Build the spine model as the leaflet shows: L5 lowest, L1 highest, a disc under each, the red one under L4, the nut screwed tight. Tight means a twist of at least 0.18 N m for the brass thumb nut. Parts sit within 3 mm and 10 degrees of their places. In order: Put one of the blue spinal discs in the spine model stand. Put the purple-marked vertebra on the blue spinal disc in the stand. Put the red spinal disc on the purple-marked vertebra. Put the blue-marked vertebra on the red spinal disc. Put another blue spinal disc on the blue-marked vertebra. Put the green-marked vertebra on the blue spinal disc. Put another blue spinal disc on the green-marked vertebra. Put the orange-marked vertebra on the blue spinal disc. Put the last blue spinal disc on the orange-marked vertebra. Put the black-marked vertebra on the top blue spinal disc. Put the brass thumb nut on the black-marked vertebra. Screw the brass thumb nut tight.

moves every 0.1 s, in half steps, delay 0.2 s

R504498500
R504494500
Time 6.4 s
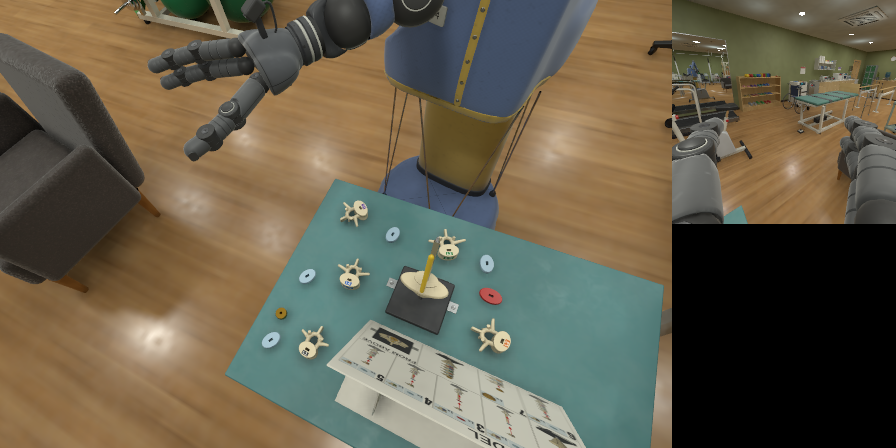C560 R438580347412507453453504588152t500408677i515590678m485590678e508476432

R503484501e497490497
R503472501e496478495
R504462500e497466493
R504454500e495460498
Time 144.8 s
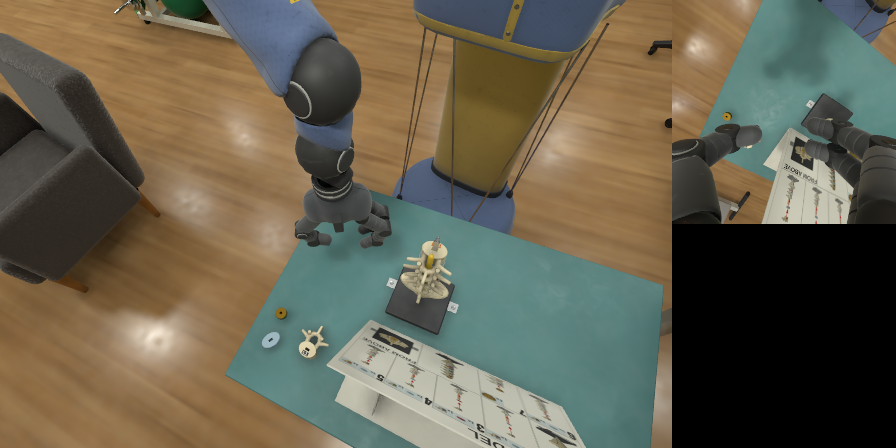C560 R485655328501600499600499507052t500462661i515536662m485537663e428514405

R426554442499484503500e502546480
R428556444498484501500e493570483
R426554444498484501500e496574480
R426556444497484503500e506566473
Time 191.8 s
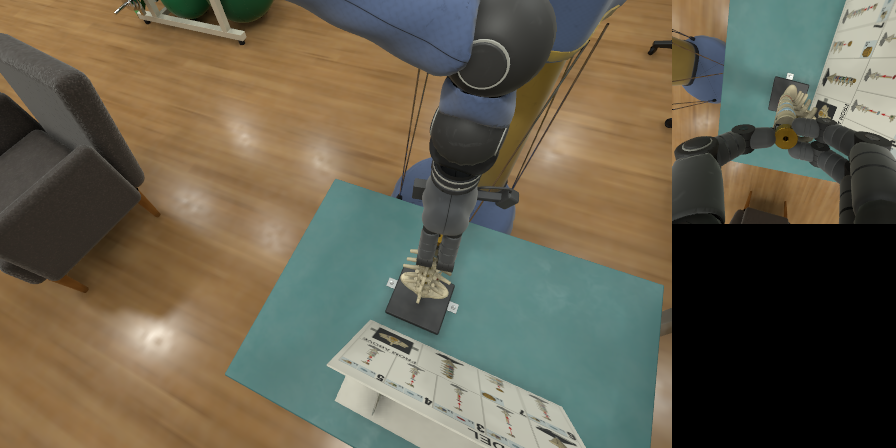C560 R528639320500600500473500404015t500480657i515518659m485516658e444530384

R504498500500458500500t500497500i500503500m500503500e507476501
R503500501500420500500t500497500i500503500m500503500
R503498501500402500500e509476501
R501496502500400500500
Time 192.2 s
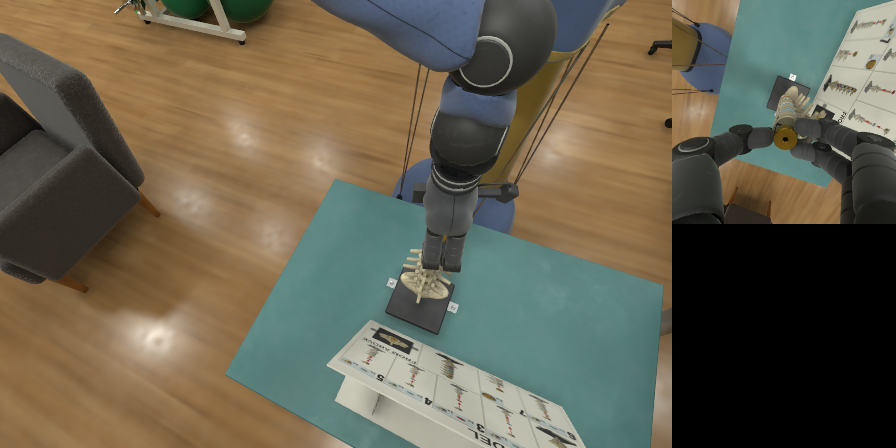C560 R528639320500600500495500400021t500477657i515521659m485519659e446524384

R503496501500400500500m500501500e510470502
R502498499500400500500
R502498499500400500500t500501500e512472502
R502498499500400500500
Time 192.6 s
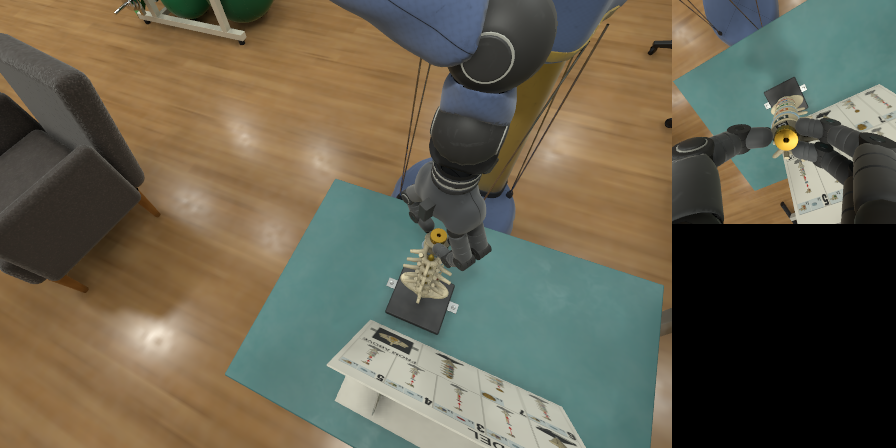C560 R528639320500600500564500423024t500475657i515522659m485520659e448518385

R502498499502400499500t500500501m500502500e513470501
R501496497502400499500m500502501
R501496497500404500500e505484502
R502498499499408498500i500501501m500501501
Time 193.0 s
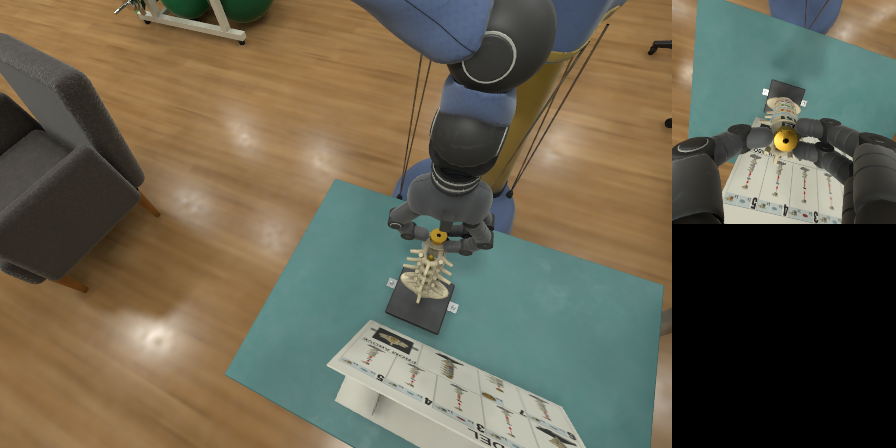C560 R527639320500600500599500487024t500476658i515522659m485521659e451511385

R504498498499410498500
R506498498500406500500m500501500
R506498499500402500500e523470497
R504496500500402500500m500501500
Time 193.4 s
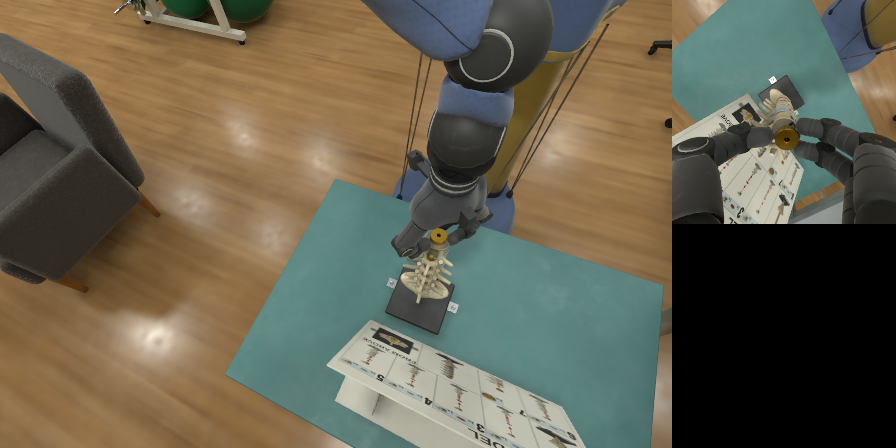C560 R527639319500600500584500554025t500475658i515523660m485523660e453507385

R504496500500400500500
R504498500500400500500e524468501
R504498500499400498500
R504498500499400498500e525466502
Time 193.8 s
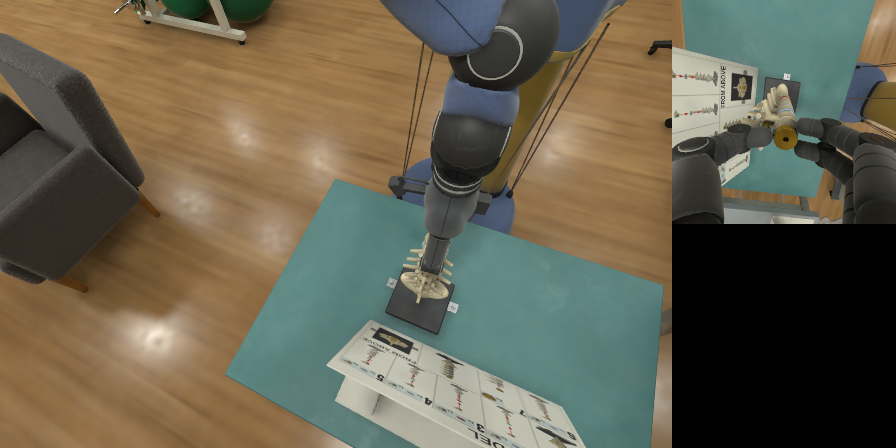C560 R528639319500600501526500597026t500475658i515523660m485523660e458500385

R504498500500400500500
R504496500500400500500
R505496502499400498500e527470502
R503496503499400498500
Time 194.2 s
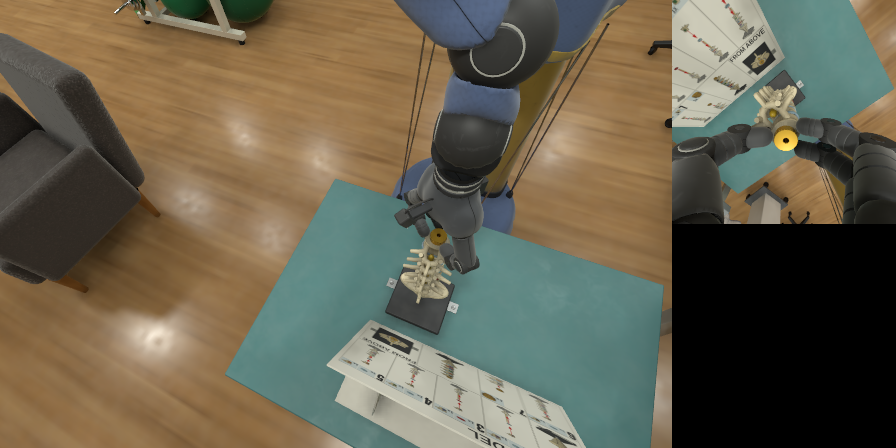C560 R528639319499600500454499589026t500475658i515523660m485523660e465492385

R503498503500400500500
R503498501500398500500e537470500
R503498501500396500500
R503496503499396498500
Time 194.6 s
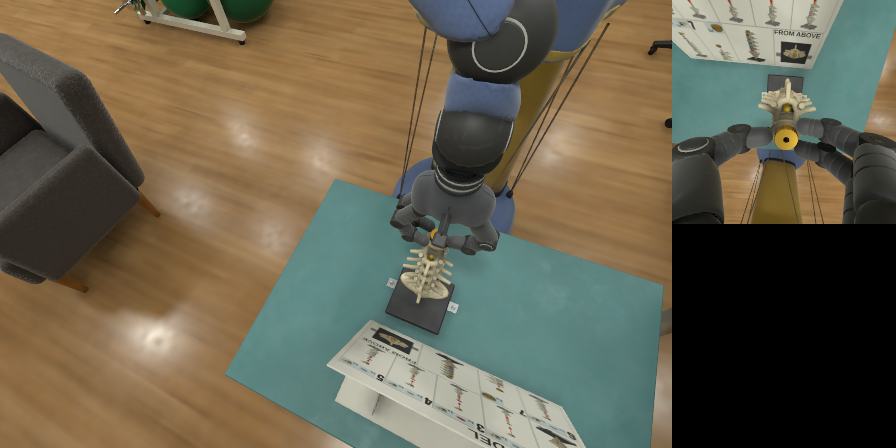C560 R528639320499600500406499534026t500475658i515523660m485523660e471484386

R503496503499396498500e540470503
R501498502500394500500
R502498504500394500500
R503498501500418500500
